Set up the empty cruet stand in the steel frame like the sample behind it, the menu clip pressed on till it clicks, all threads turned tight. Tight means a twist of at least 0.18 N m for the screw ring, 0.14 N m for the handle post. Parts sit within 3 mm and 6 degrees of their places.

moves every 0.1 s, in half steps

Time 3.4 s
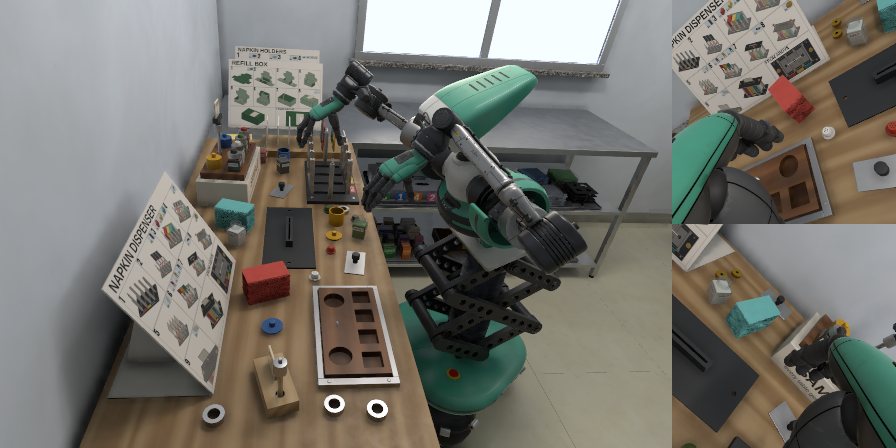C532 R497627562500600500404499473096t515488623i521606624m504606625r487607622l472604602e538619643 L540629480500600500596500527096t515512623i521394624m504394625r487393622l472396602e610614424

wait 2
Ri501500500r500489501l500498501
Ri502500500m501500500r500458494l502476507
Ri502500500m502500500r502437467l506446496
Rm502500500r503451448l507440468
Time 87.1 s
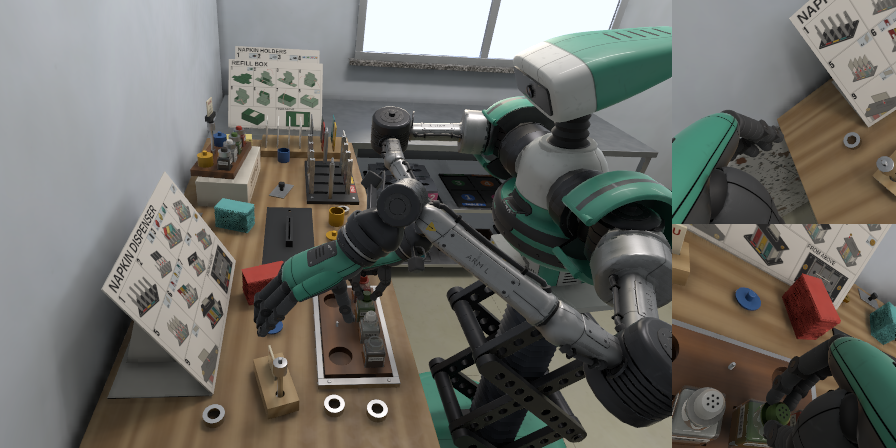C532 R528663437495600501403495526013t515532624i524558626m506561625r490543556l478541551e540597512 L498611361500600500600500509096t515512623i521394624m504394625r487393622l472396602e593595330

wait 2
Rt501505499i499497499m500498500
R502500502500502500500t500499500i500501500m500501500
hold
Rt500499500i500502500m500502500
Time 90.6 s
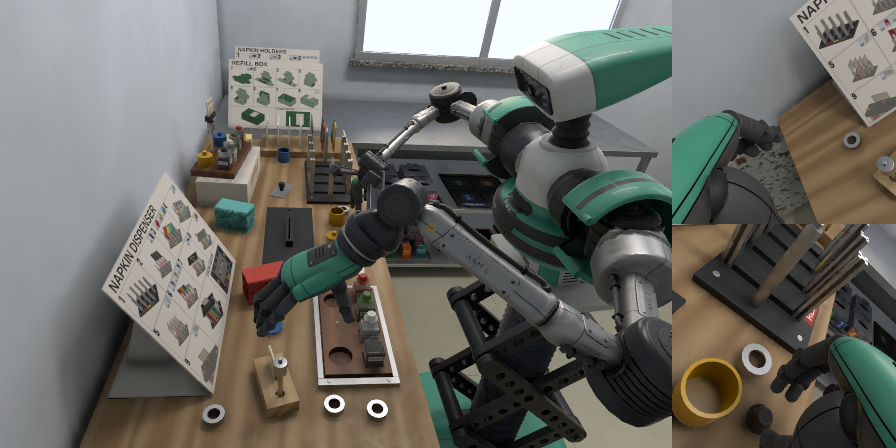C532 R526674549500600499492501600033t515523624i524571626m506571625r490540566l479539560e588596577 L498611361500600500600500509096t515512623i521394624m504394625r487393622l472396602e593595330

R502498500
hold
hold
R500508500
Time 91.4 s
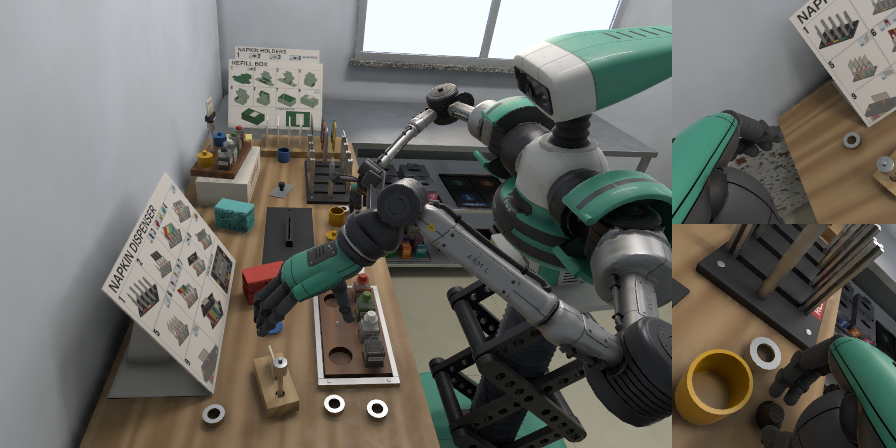C532 R526680549499600500492499600023t515527624i524565626m506567625r490540566l479539560e586597576 L498611361500600500600500509096t515512623i521394624m504394625r487393622l472396602e593595330

Rt500504500i500494500m500495500
Rt500504500i500494500m500495500
Rt500504500i500493500m500495500
Rt500499500i499493500m501500500
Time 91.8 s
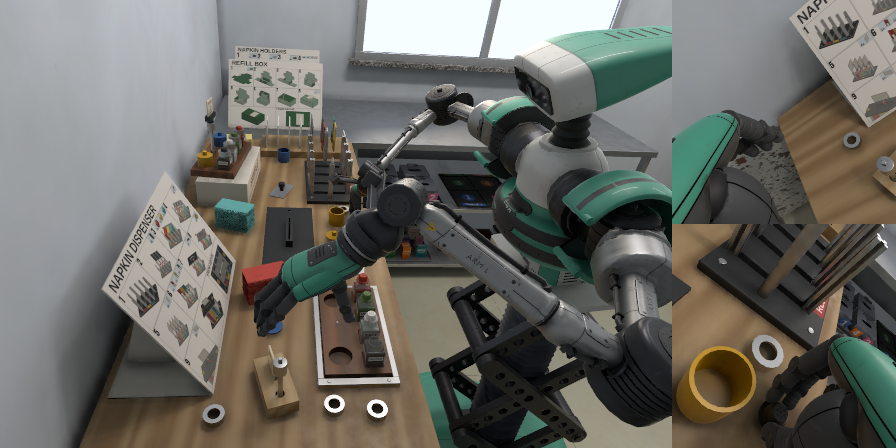C532 R526680549499600500492499600016t515529625i525559626m506563626r490540566l479539560e586597576 L498611361500600500600500509096t515512623i521394624m504394625r487393622l472396602e593595330

Rt500505499i499497499m500498499
Rt501511497i499497498m500496498r500501498l500500498
Rr500500497
Rt502506498m500499499r500500497l501500497
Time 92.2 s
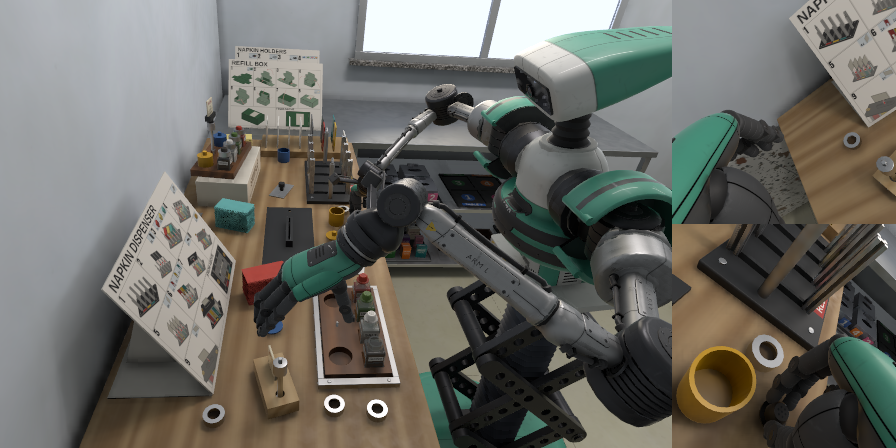C532 R526680549499600500492500600014t514531624i524559626m506562625r490540564l479539558e586597576 L498611361500600500600500509096t515512623i521394624m504394625r487393622l472396602e593595330

Rt502506498m500498499r500500497
Rt502508498i499494498m500497499r500500497l501501498
R502488498500498500500r500500497l500500498
R501472494500494500500t501509498m500496499r500500497l500500498
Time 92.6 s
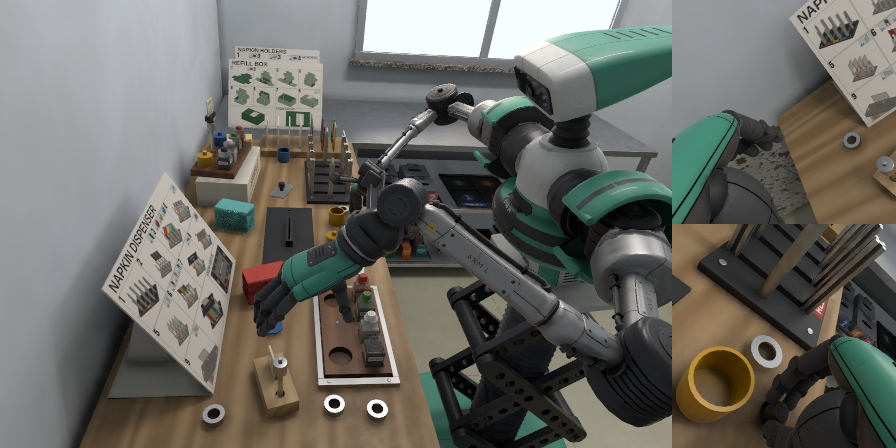C532 R526679549499600500491500600014t515531624i525559626m506561625r490540560l479540555e586597576 L498611361500600500600500509096t515512623i521394624m504394625r487393622l472396602e593595330

R501460464500490500500i498494498l500500498
R502456427500484500500t501510498r500501497l500501498
R504458395500476500500t502511497i498493498m500496498l500501498
R504460378500470500500t502512496m500495498l500501498e433490467
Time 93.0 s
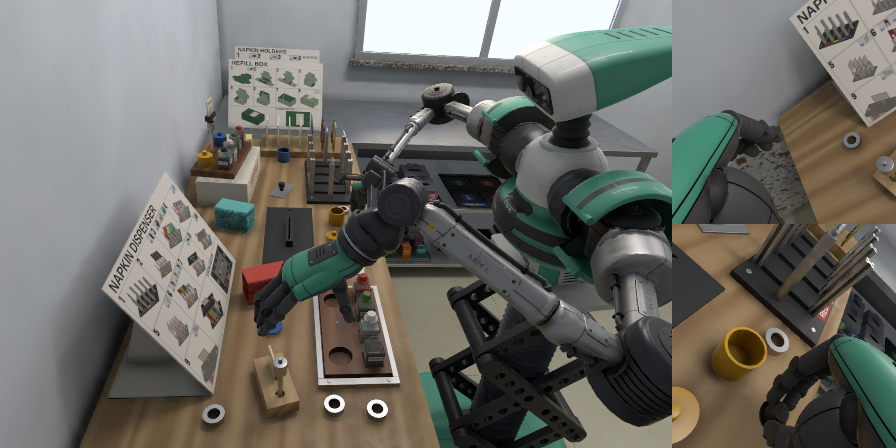C532 R527671536499600500480499598013t515532624i524559626m506561625r490541558l478541553e582596574 L498611361500600500600500509096t515512623i521394624m504394625r487393622l472396602e593595330

R505462372500466498500i499492497r500501499e424488458
R503462374500464500500l500501499e423488452
R505466374498462500500r500501499e423492442
R505466372498460500500t502512497r499501499e422488432
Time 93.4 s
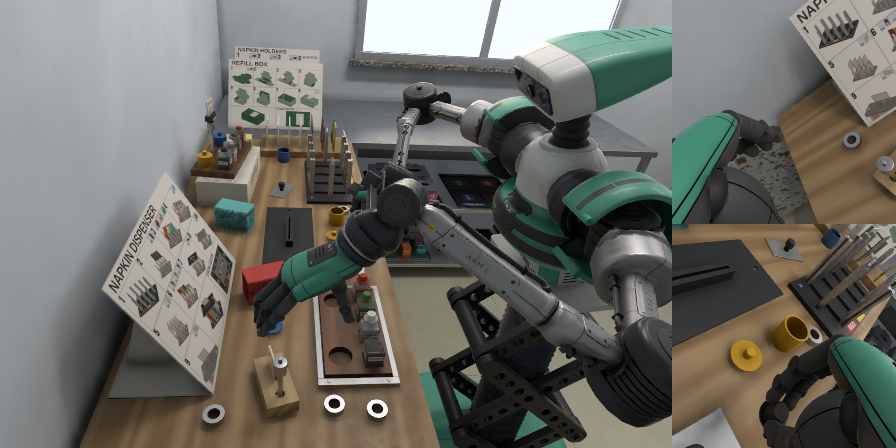C532 R528663507499600500453499588013t515532624i525558626m507561625r490542556l478542551e566594564 L498611361500600500600500509096t515512623i521394624m504394625r487393622l472396602e593595330

R505466372500458498500e425488425
R505466374500456498500e433488420
R505468374498456500500e440476415
R505468374498456500500e445460409
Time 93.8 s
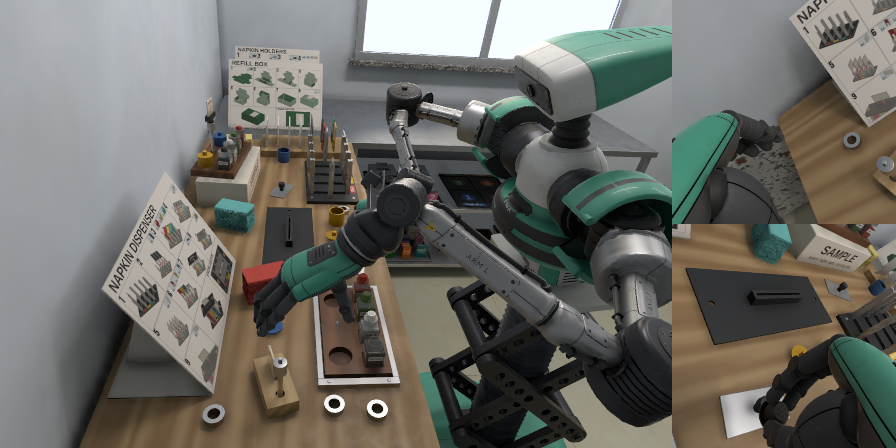C532 R529656480499600500428499569013t515532624i525558626m507561625r489542556l478542551e551591548 L498611361500600500600500509096t515512623i521394624m504394625r487393622l472396602e593595330

R505468376498456500500e455462405
R505468376500454500500e463474408
R505468374498454500500e472482411
R505470372498456500500e476486414
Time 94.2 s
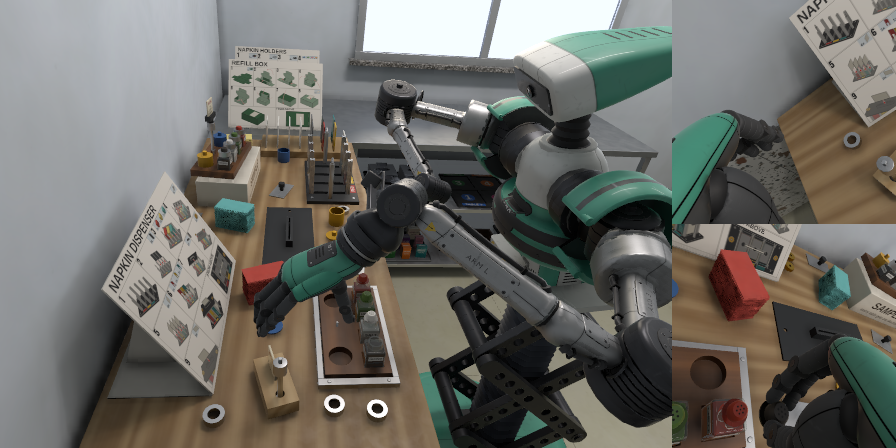C532 R530649454499600501410499543013t515532624i525559626m507561625r489542556l478542551e543584528 L498611361500600500600500509096t515512623i521394624m504394625r487393622l472396602e593595330

R503472372498458500500e484490409
R503474372498460500500e490490411
R504476370498460500500e496490410
R504482370498462500500e501494407
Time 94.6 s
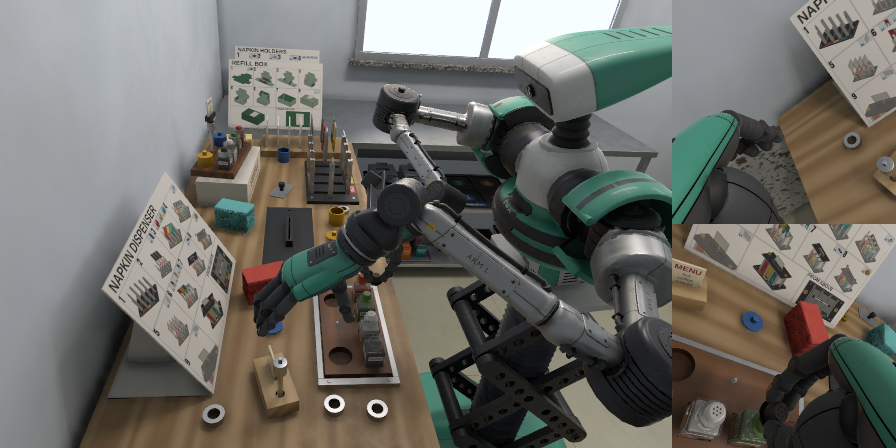C532 R531645431499600501402499519013t515532624i525559626m507561625r489542556l478542551e540582509 L498611361500600500600500509096t515512623i521394624m504394625r487393622l472396602e593595330

R503496376498468500500e504512413
R503512387496472501500e507526420
R501540417496476501500e505550445
R500566454498480502500e501574476
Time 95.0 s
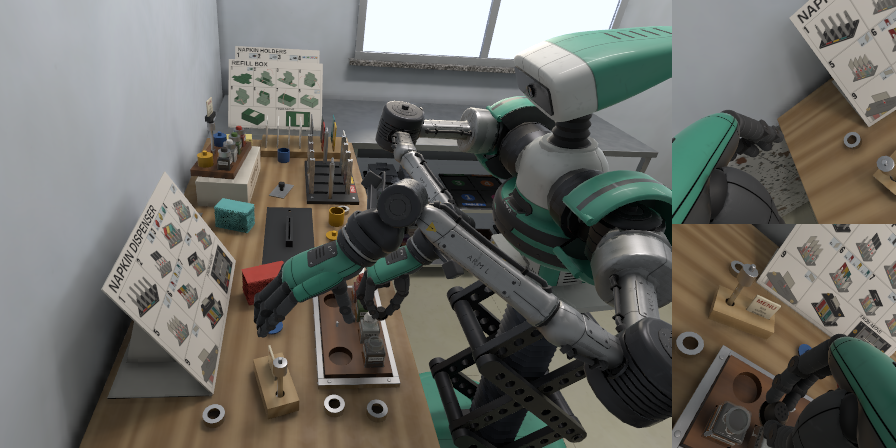C532 R532647408500600500400500498013t515532624i525559626m507561625r489542556l478542551e541587492 L498611361500600500600500509096t515512623i521394624m504394625r487393622l472396602e593595330

R498568484498488502500e499580496
R498554498498494500500e501570506
R496532503498498500500e501544508
hold
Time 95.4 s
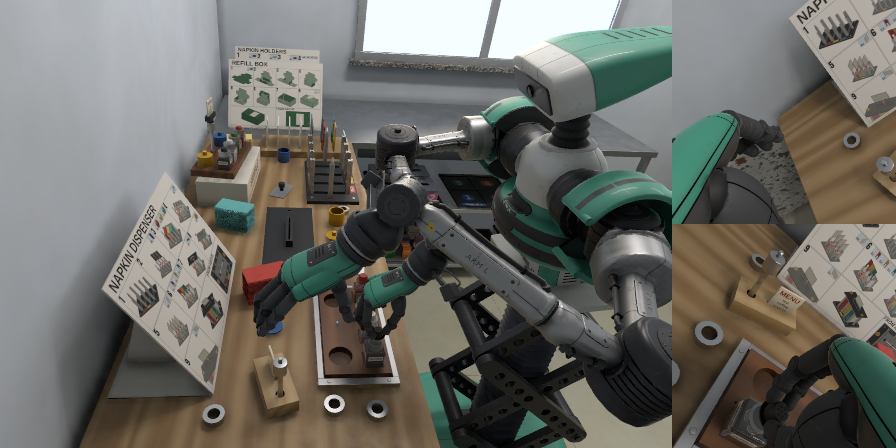C532 R531659406500600500400500492013t515532624i525559626m507561625r489542556l478542551e541600492 L498611361500600500600500509096t515512623i521394624m504394625r487393622l472396602e593595330

hold
hold
R500500502
R500502502501500504500
R502504500501500508500t503512497m499495498r500501500e501512496
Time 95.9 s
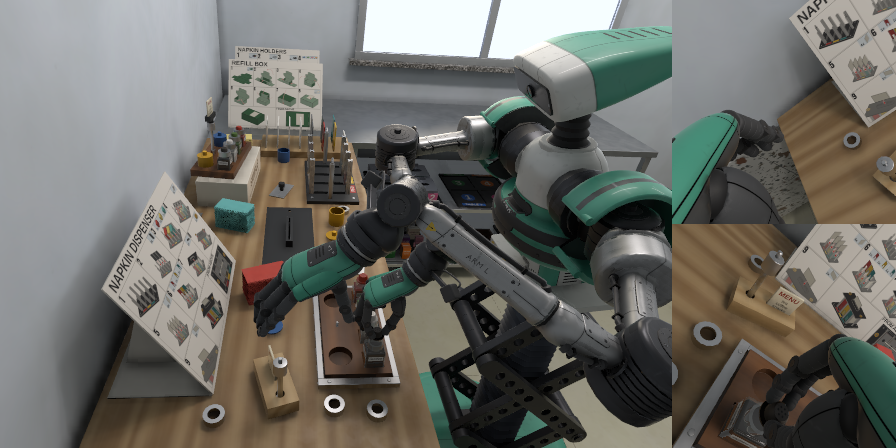C532 R531659406498600500400498492013t515532624i525559626m507561625r489542556l478542551e541601492 L498611361500600500600500509096t515512623i521394624m504394625r487393622l472396602e593595330

R502506498e503518494
R502508498e504520497
R500510500502500502500e504516499
R500512502e502516500
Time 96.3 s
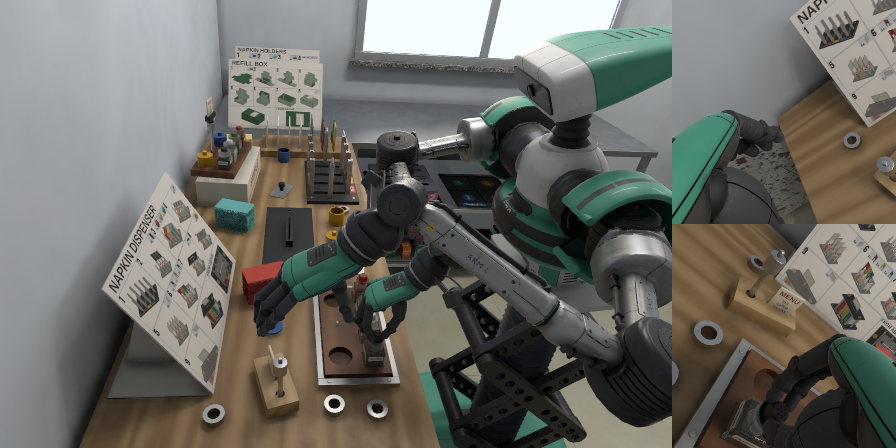C532 R531661406495600501400495491013t516532624i525559626m506561625r490543556l478542551e542604491 L498611361500600500600500509096t515512623i521394624m504394625r487393622l472396602e593595330

R500512502e502516502
R500512500e503518504
R500510500
hold
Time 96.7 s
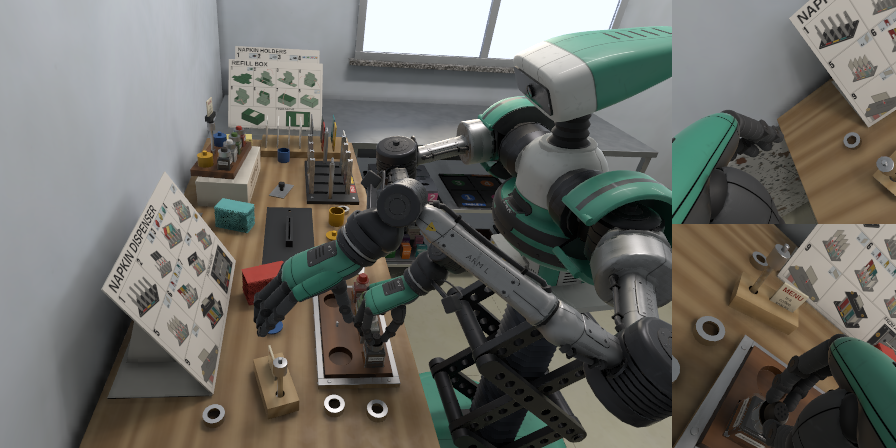C532 R531663406495600501400495491013t516532624i525559626m506561625r490543556l478542551e543607492 L498611361500600500600500509096t515512623i521394624m504394625r487393622l472396602e593595330

hold
Rt501510497i498493498m500496498e502510502
R500500500500502500500t501504499i499497499m500498499
Rt500499500i500501500m500501500
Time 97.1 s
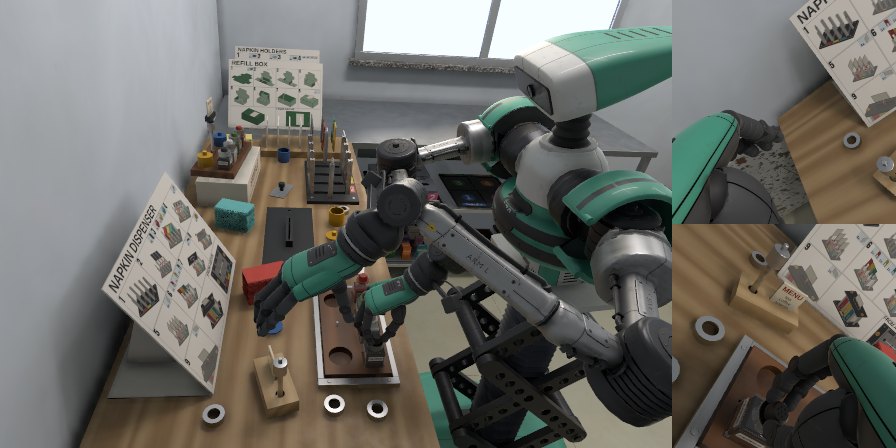C532 R531663406495600501400495492014t516531624i524559626m506561625r490543556l478542551e543609492 L498611361500600500600500509096t515512623i521394624m504394625r487393622l472396602e593595330

Rt500499500m500501500
Rt500498500i500502500m500502500
Rt500498500i500502500m500502500
Rt500496500i500505500m500505500
Rt500494500i500508500m500506500r500500503l500500503
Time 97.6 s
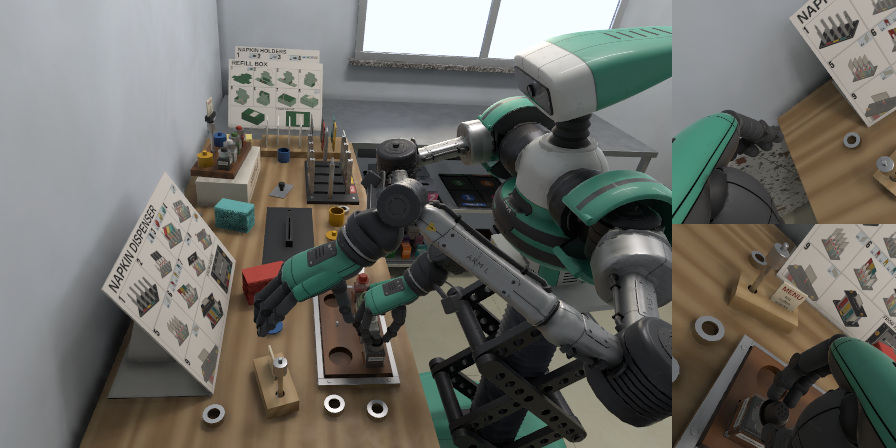C532 R531663406495600501400495492023t515527624i525564626m506566625r490543556l478542551e543609491 L498611361500600500600500509096t515512623i521394624m504394625r487393622l472396602e593595330

Rt500496500r500499504l501498505
Ri499504500r500498507l500499503
Rr500499504l501498504
Rr500501503l501499504 Lr500501500
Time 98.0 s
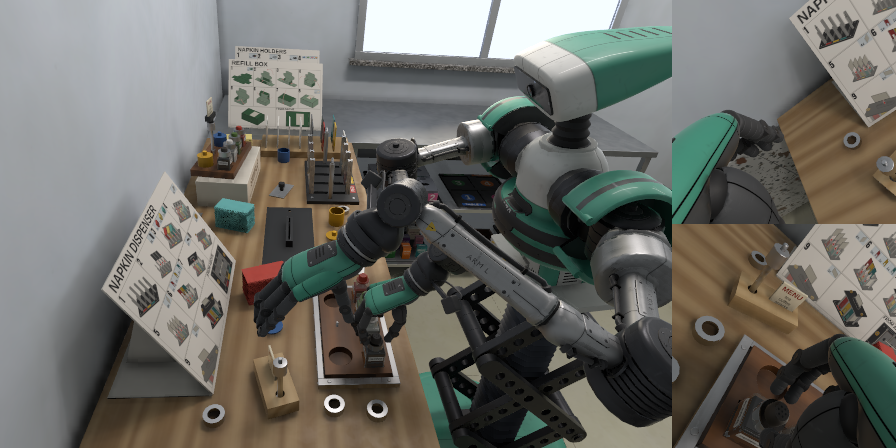C532 R531663406495600501400495492030t515524624i524569626m506569625r490541563l478540556e543609491 L498611361500600500600500509096t515512623i521394624m504394625r487393622l472396602e593595330

Rr500500502l501499503 Li501500500m501500500r500518501l500505503
Rl500500502 Li502500500r501548490l503533506
Rr500499501l500500501 Li502500500m502500500r502562461l507560489
Rr500499501 Lr502542450l507556460
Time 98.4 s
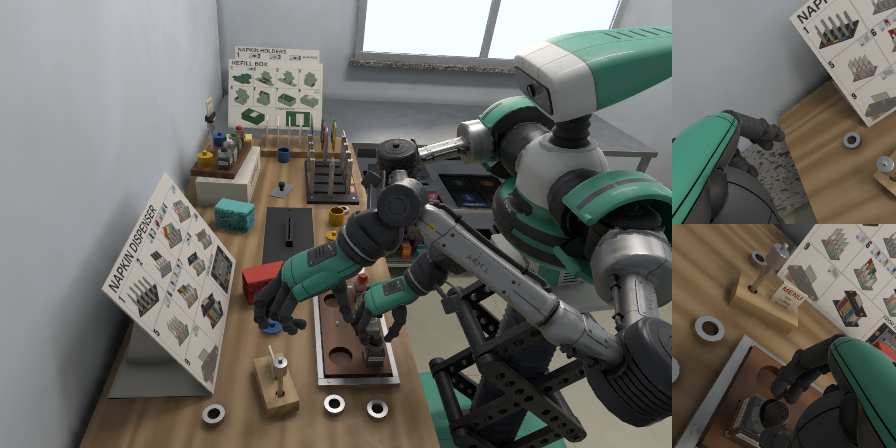C532 R531663406495600501400495492030t515524624i524569626m506569625r490541565l478539559e543609491 L498611361500600500600500509096t515512623i523395624m505394625r488444608l476433607e593595330

Lr501516459l502527455
Rr500499501
Rr500500501 Ll501499493
R500498500e500508502 L500498502t500498501i501505501m500502500r501500498l501500496
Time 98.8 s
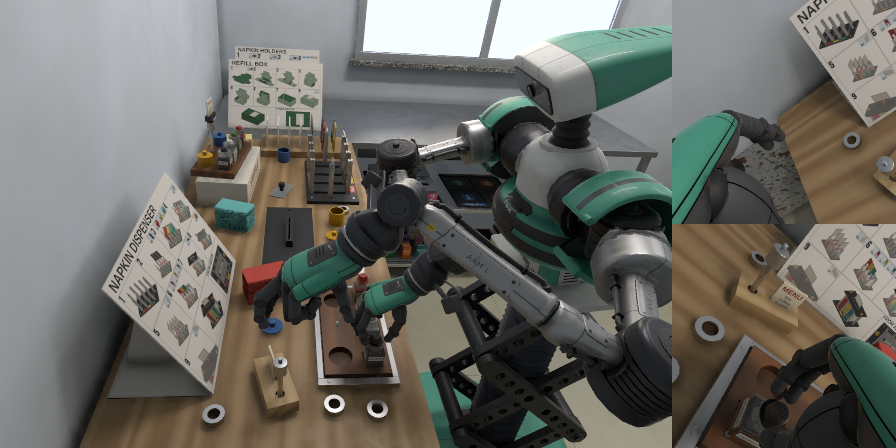C532 R531663406495600501400495492030t515524624i524569626m506569625r490540566l478539559e543609491 L498611361500600500600500509096t515512623i523394624m506394625r489460568l478461563e593595330

R500482500e501512504 L507494509t500493501i500511501m500508500
R501466504 L517488522500498500500t500489501i500514501m500512500
R497452521 L535492546t500488501i500512500m500512500
R490450544 L552506570500496500500t500488500i500511500m500512500
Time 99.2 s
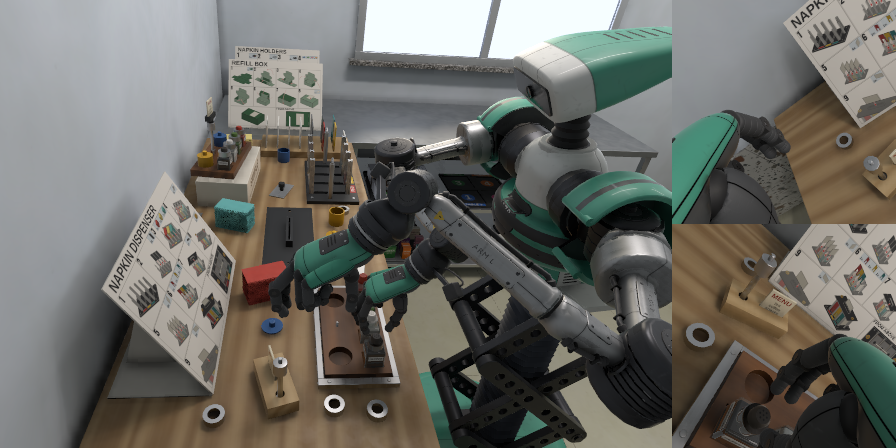C532 R531656408495600501400495492030t515524624i524569626m506569625r490540566l478539559e543609493 L503610367500600500599500510075t515499625i523411626m506407625r491460567l479461560e594595330

R479462582 L554540571500494500500t500488500i500509500m500512500
R473480615500500498500e490488618 L545572561500492500500t500490500i500504500m500505500
R467494632e501490639 L530604542500492500500t500495500i500503500m500505500
R466496636500500498500e515488643 L518622526500492500500m500502500
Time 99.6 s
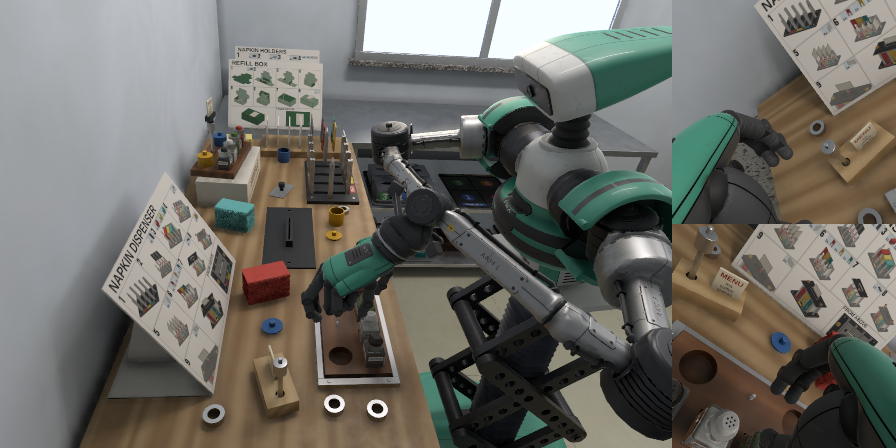C532 R526652428495600500400495492030t515524624i524569626m506569625r490540566l478539559e541606515 L510623378499600499599501515057t515489625i523418626m506416625r491460567l479461560e598597328

R466498636500500498500e532492643 L510632513502490498500t500486498i500508499m500509498r499500498l500500498
R468500636e547496641 L507632505502490498500t500498500i500501500m500501500r500500499l500500499
R468502636501500496500e563498635 L503632504500492500500t500502500i500498500l500500501
R466502636e574490627 L500632502500492502500m500497501r500500501l500500501
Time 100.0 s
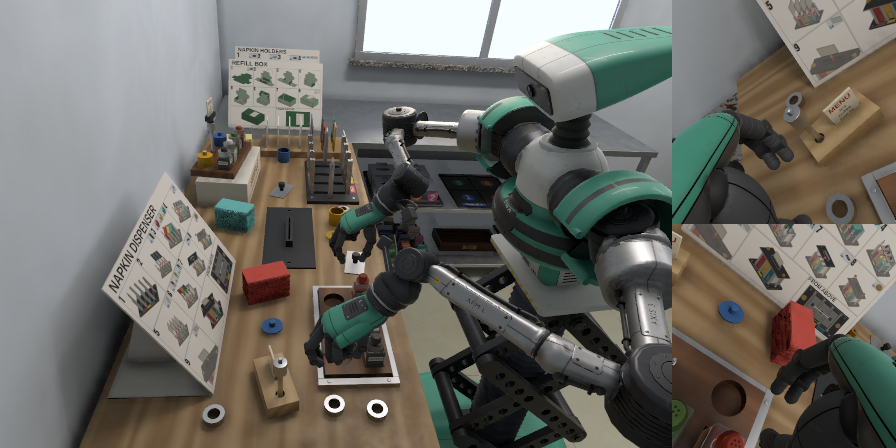C532 R518652459497600500400497492030t515524624i524569626m506569625r490540566l478539559e550605544 L512654380500600500598500522052t515486624i523420625m506419625r490460565l479461560e601603328

R466502636e585482618 L500622502500492502500
R468502636500502498500e593478604 L502608500500494500500
R466502636e599476591 L500578500
R466502636500500498500 L502552500
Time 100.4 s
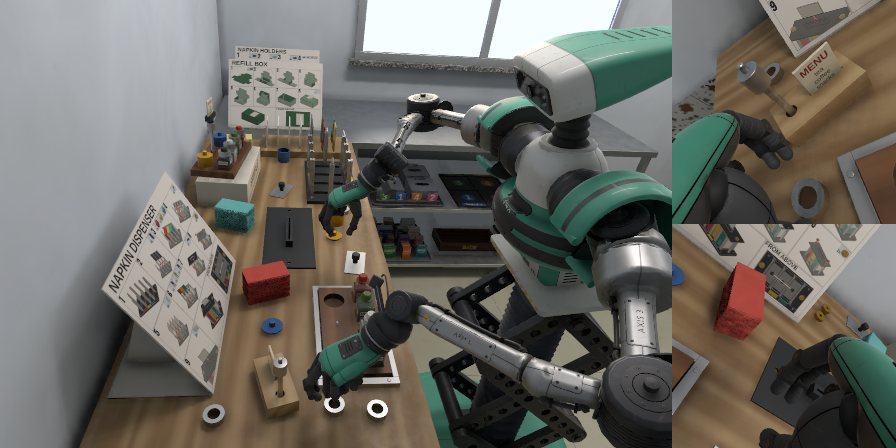C532 R511653487498600500400498492030t515524624i524569626m506569625r490540566l478539559e569601566 L512674380500600500597500525054t515487624i523419625m506418625r490460566l479461560e599610330

R466504638 L500524500
R468506636500500498500
R471508625
R473512611 L500498498500498500500
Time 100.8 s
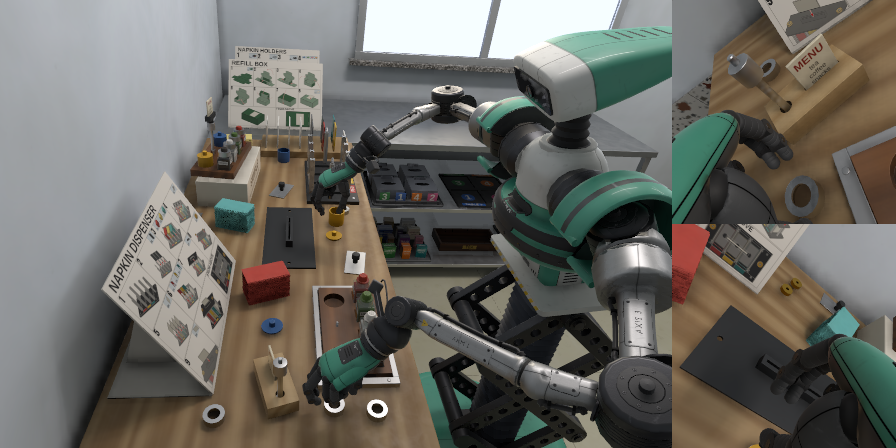C532 R505654514499600499400499492030t515524624i524569626m506569625r490540566l478539559e588597577 L512676380500600500597500525054t515487624i523419625m506418625r490460566l479461560e599611330

R482518577
R490522542 L500500500
R496518513
hold
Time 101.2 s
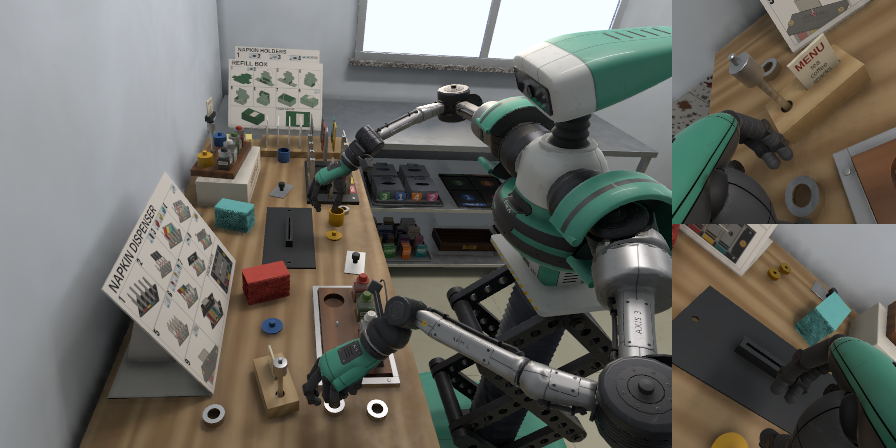C532 R503658522499600499400499492030t515524624i524569626m506569625r490540566l478539559e593596578 L512676380500600500597500526054t515487624i523419625m506418625r490460566l479461560e599611331

hold
R502498500
L502500500
L502510498
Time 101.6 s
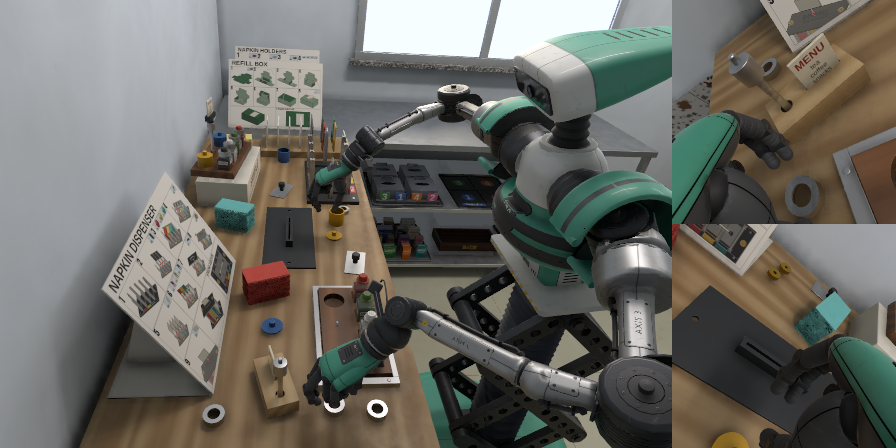C532 R503658522499600499400499492030t515524624i524569626m506569625r490540566l478539559e593596578 L512676380500600500597500526054t515487624i523419625m506418625r490460566l479461560e599611330

L502524498t500497500i500502500m500502500
L502532498t500494500i500505500m500505500
L502532498
R500500500 L500520500t500496500i500505500m500505500
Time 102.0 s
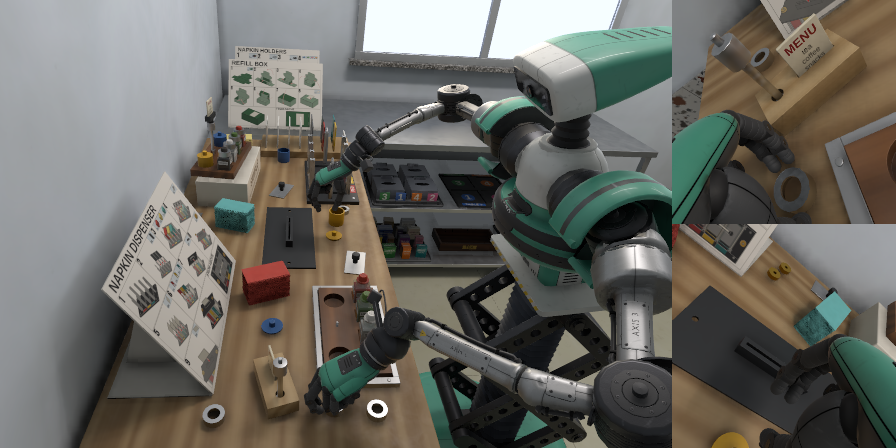C532 R503658522499600499400499492030t515524624i524569626m506569625r490540566l478539559e593596578 L512682379500600500597500526045t515483624i523423625m506423625r490460566l479461560e599613331

L500508500t500496500i500505500m500505500
L500500500i500505500m500505500
Lt500496500i500505500m500505500
Lt500496500i500505500m500505500
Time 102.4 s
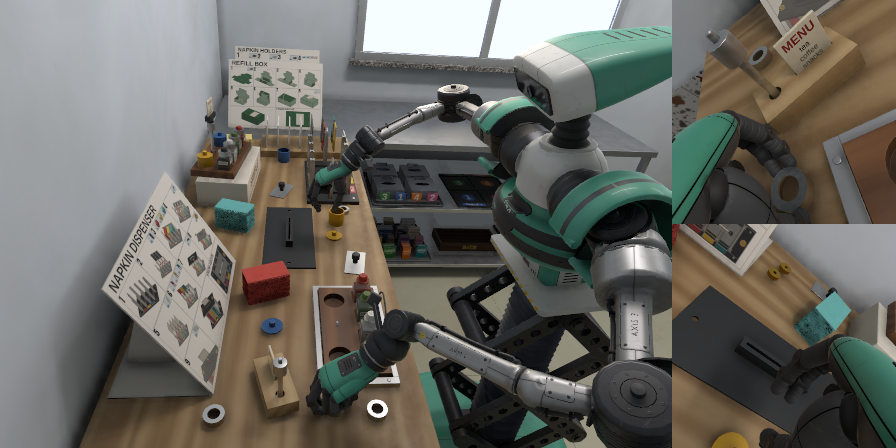C532 R503658522499600499400499492030t515524624i524569626m506569625r490540566l478539559e593596578 L512683379500600500597500526035t515479624i523429625m506429625r490460566l479461560e599614331

Lt500501500i500505500m500505500
Lt500495499i500502499m500502499
Lt501486497i499504499m500504498r500500497l500500497
Lt501479495i499506498m500506497l501500497
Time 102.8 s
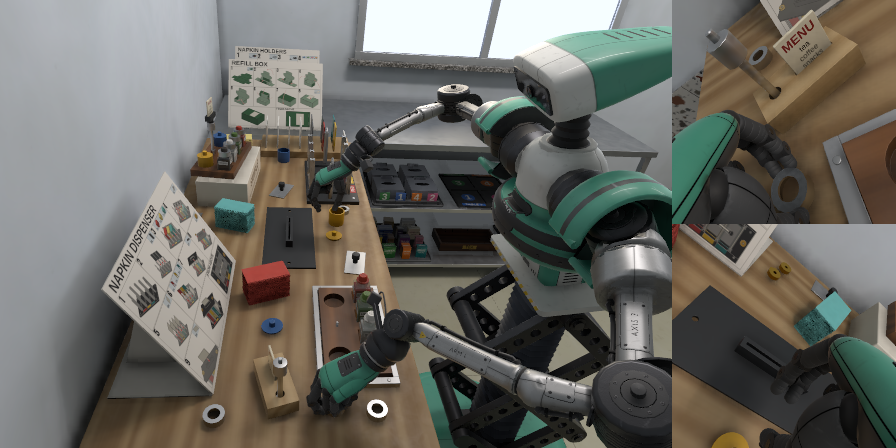C532 R503658522499600499400499492030t515524624i524569626m506569625r490540566l478539559e593596578 L512683379500600500597500526033t515478624i523430625m506430625r490460564l478461558e599614331

Li499508498m500508497r500500497
L500498500i499510498m500510497r500500497l501499498
L500484500500498500500r500500497l501500498
L500462502500494500500t502482496r500500497l500500498
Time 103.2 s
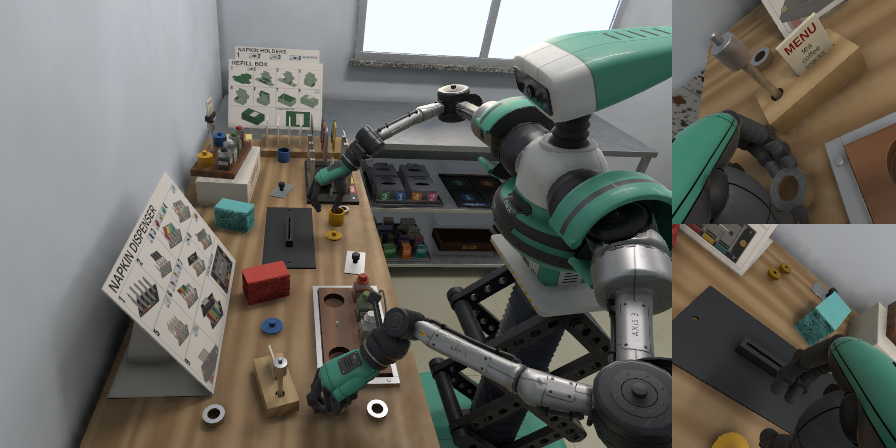C532 R503658522499600499400499492030t515524624i524569626m506569625r490540566l478539559e593596578 L512681379500600500596500527032t515477624i524431625m506430625r490460561l479460555e599613331

L501430506500488500500m500509497r500500497l500500498
L504404514500480500500
L511402539500474500500r500499498l500499498
L522420572500470498500e439504526
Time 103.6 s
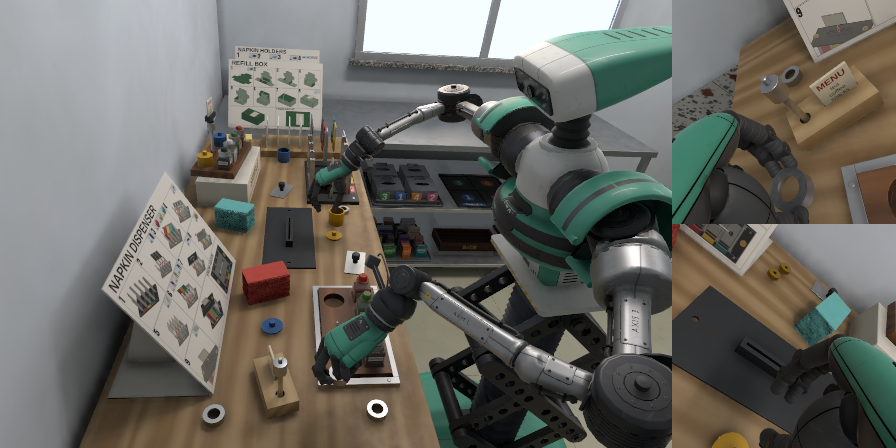C532 R503658522499600499400499492030t515524624i524569626m506569625r490540566l478539559e593596578 L514663385499600500591501541032t515477624i524431625m506430625r490460558l479460553e597611331

L528444603500466498500e412522550
L532462619498462498500r500499499l500499498e395536573
L533476625500460498500e392542594
L535486626500462498500e389512602
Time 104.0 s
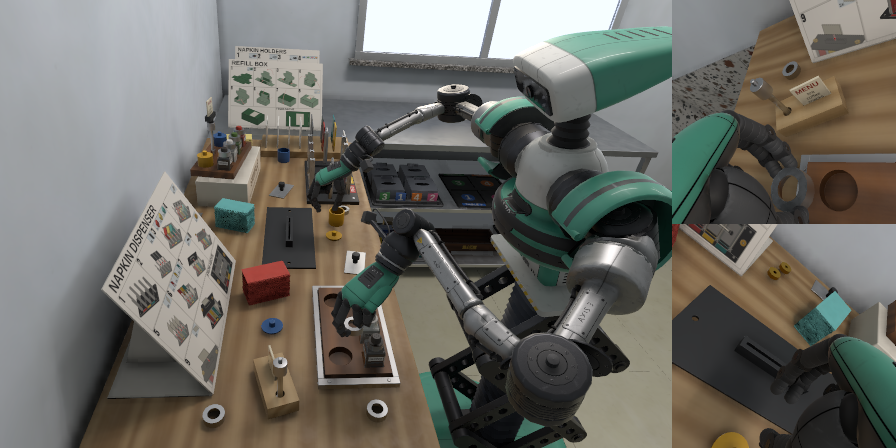C532 R503658522499600499400499492030t515524624i524569626m506569625r490540566l478539559e593596578 L519656405500600500579500561032t515477624i524431625m506430625r491459557l478459551e578617344

L535490626500466498500r499499499e385446603
L535492620500468498500e392400608
L530498605498472498500e416406606
L529506591498478498500r500498499e443440599
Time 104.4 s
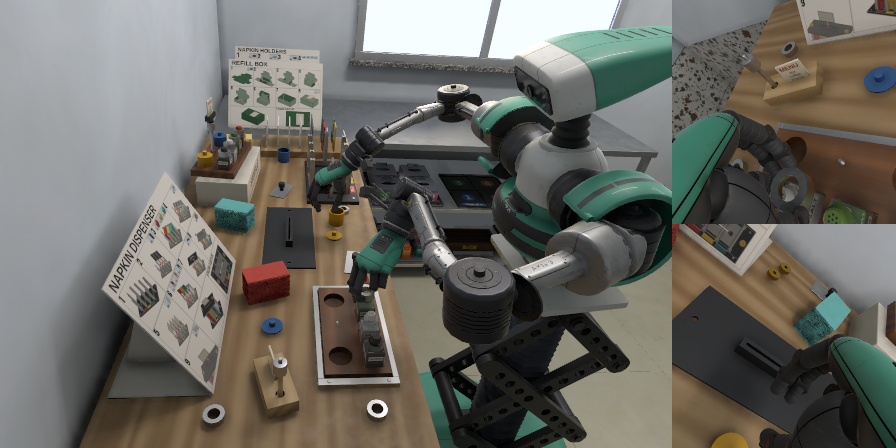C532 R503658522499600499400499492030t515524624i524569626m506569625r490540566l478539559e593596578 L527655431500600499562501579032t515477624i524431625m506430625r490458556l478458551e557603366

L521516564500486498500e466466573
L510524531502492500500e483476539
L503524508502496500500e494486513
hold
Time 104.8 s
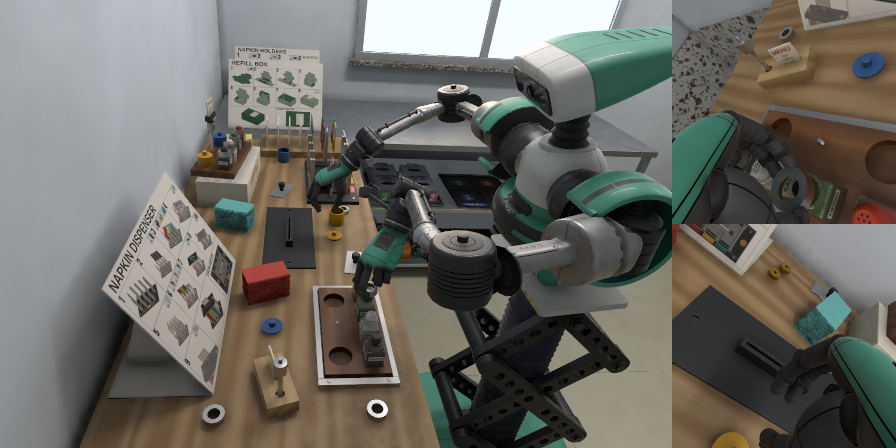C532 R503658522499600499400499492030t515524624i524569626m506569625r490540566l478539559e593596578 L529659438500600500557500582032t515477624i524431625m506430625r490457556l478458551e552598376

hold
hold
L500500500
L498502498500500502500e500492500
L495504495501500504500e500486498
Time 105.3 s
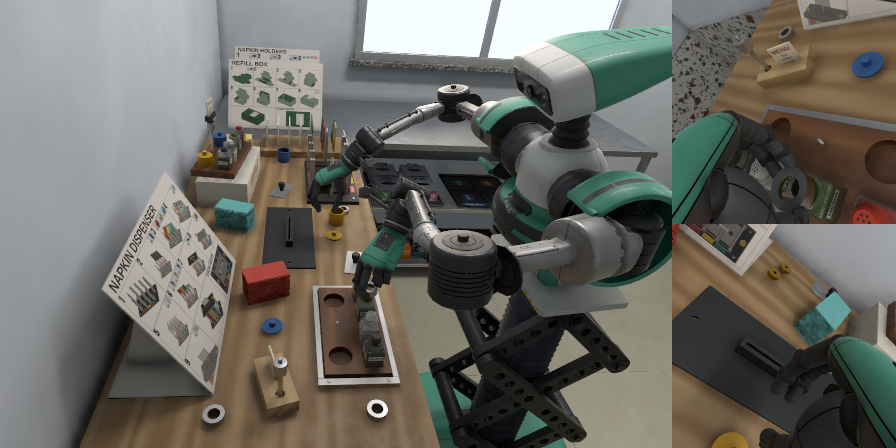C532 R503658522499600499400499492030t515524624i524569626m506569625r490540566l478539559e593596578 L529660437500600500557500582032t515477624i524431625m506430625r490457556l478458551e552597376

L497506496e500488500
L500510498e499494504
L500510502e499496504
L500510500e498498502
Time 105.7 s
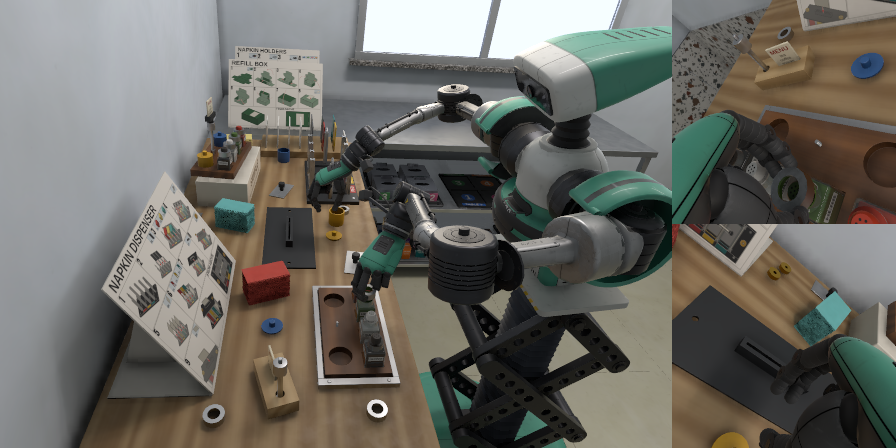C532 R503658522499600499400499492030t515524624i524569626m506569625r490540566l478539559e593596578 L528662437498600500558501582032t515477624i524431625m506430625r490457556l478458551e552595376

L500510500e500500500
L500512500e499498504
L502512500e499496504
L502512498e500498500
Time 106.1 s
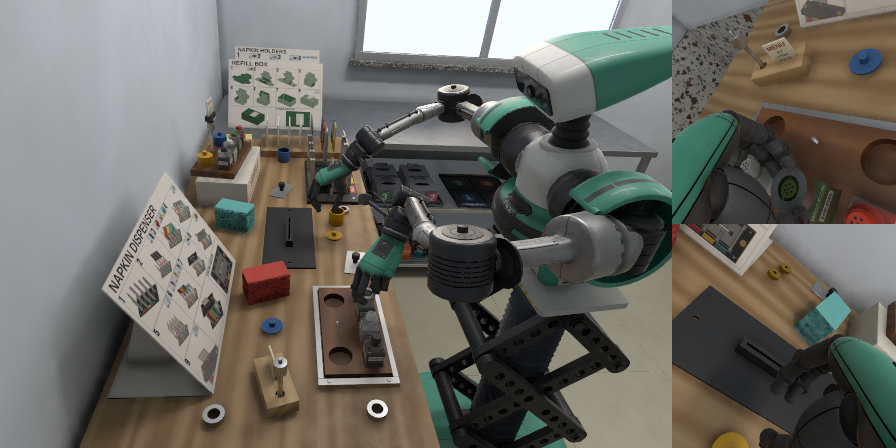C532 R503658522499600499400499492030t515524624i524569626m506569625r490540566l478539559e593596578 L528664437498600500557501582032t515477624i524431625m506430625r490457556l478458551e552595377

L500510500e500498502
hold
hold
hold
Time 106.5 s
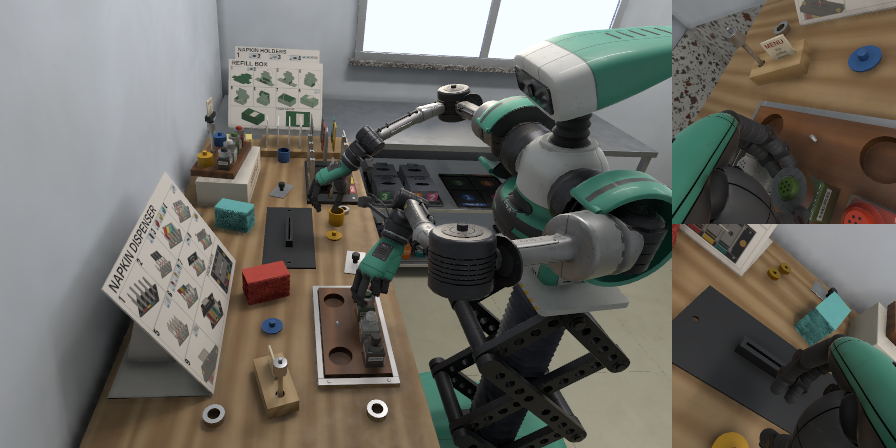C532 R503658522499600499400499492030t515524624i524569626m506569625r490540566l478539559e593596578 L528665437498600500557501582032t515477624i524431625m506430625r490457556l478458551e552595378

hold
L500502500500544500500
L500502500500588500500e519464445
L500502498500610500500
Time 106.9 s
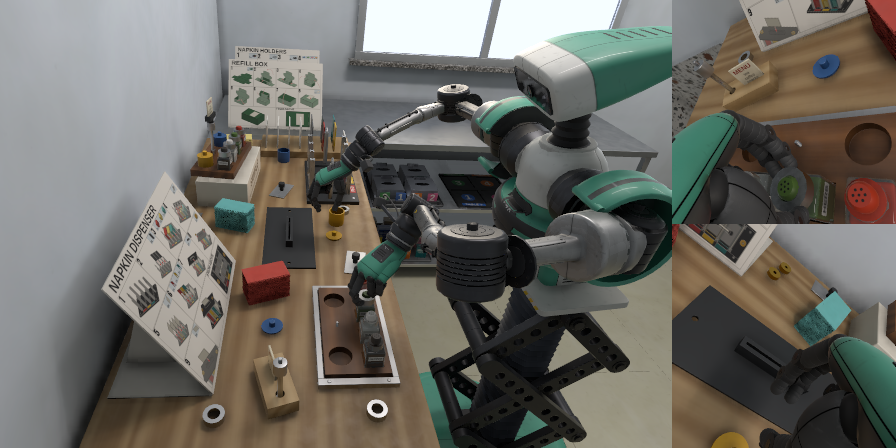C532 R503658522499600499400499492030t515524624i524569626m506569625r490540566l478539559e593596578 L528666437499600501584501554032t515477624i524431625m506431625r490457556l478458551e554591372

L500502498500610500500e541464418
L500502498500610500500
L500502500500612500500e557468416
L502502500500612500500
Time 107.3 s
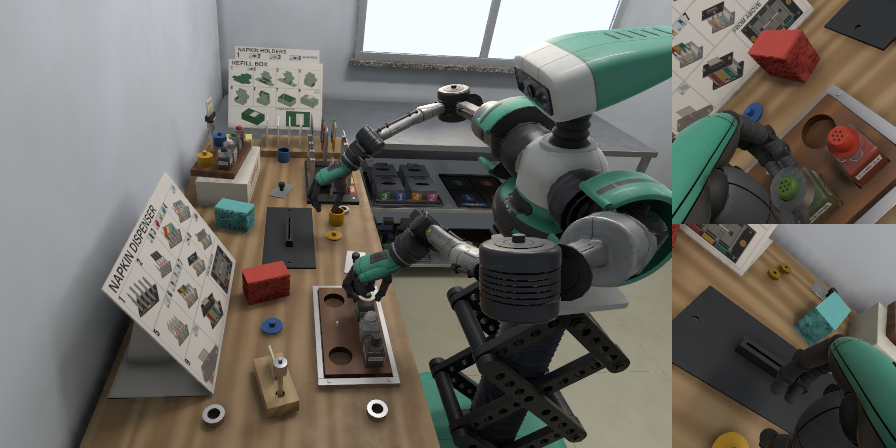C532 R503658522499600499400499492030t515524624i524569626m506569625r490540566l478539559e593596578 L528666437500600501599500488032t516477624i524431625m506431625r490457556l478458551e563584356

L502502500502608500500e549466447
L502502498502594500500
L502502498502578500500
L502504500502570500500e498434529
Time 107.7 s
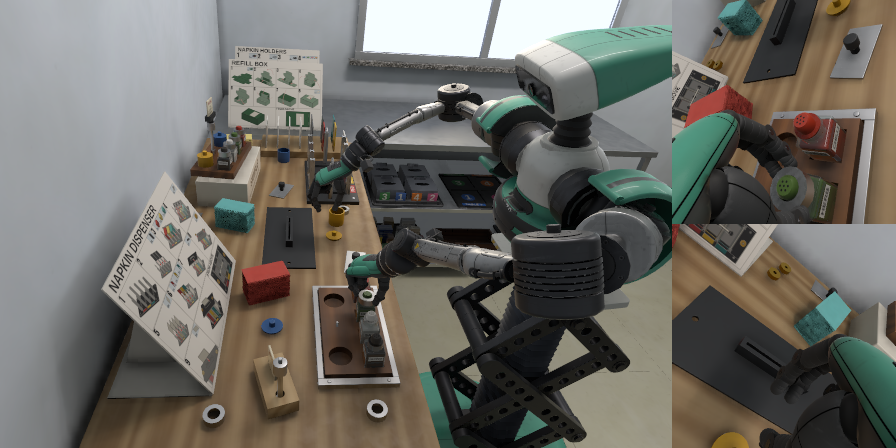C532 R503658522499600499400499492030t515524624i524569626m506569625r490540566l478539559e593596578 L529666437501600501566500424031t516477624i524431625m506431625r490457556l478458551e570576349

L500502500502560500500e490432544
L496502499500546500500e493468523
L496500501500538500500
Re500498500 L500502500500538500500e503570465
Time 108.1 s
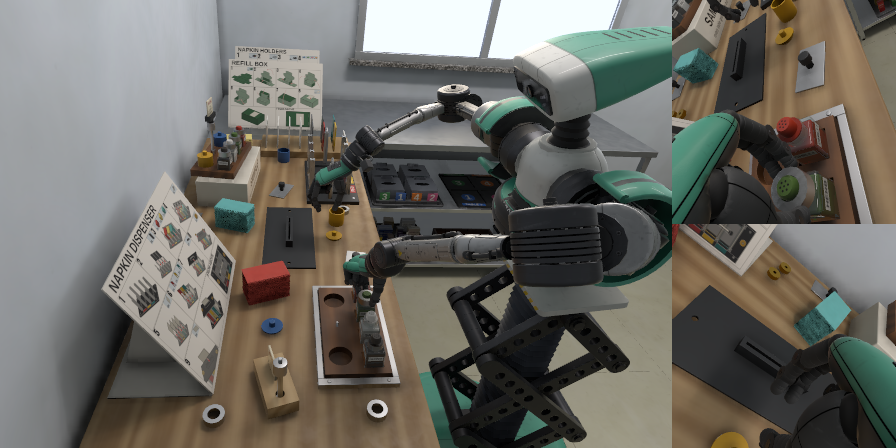C532 R503658522499600499400499492030t515524624i524569626m506569625r490540566l478539559e593596578 L528666437501600501537500407032t516477624i524431625m506431625r490457556l478458551e569570353

L500502500500540500500
L500502500500544498500e502584473
L498502500500564498500e493594491
L500502500500588498500
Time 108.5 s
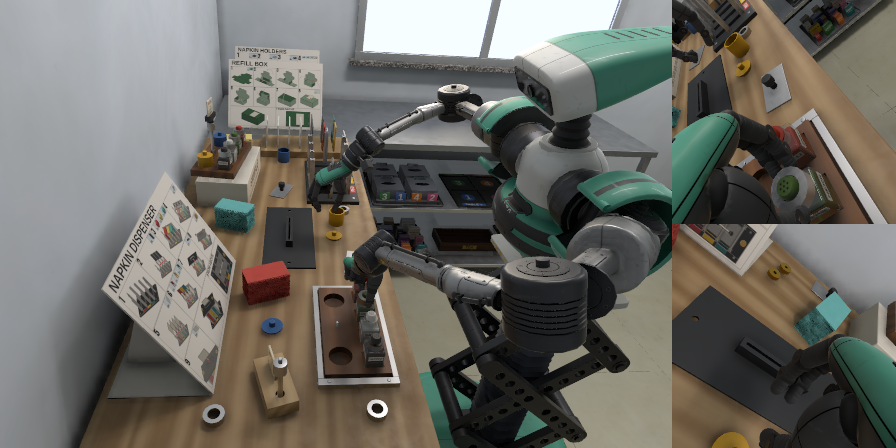C532 R503658522499600499400499492030t515524624i524569626m506569625r490540566l478539559e593596578 L528666437501600500498500400032t517477624i524431625m506431625r490457556l478458551e569587348

L500502500502604500500m500507498
L500502500500610500500e450536565
L500502500500612498500
L500502502498612498500e448510590
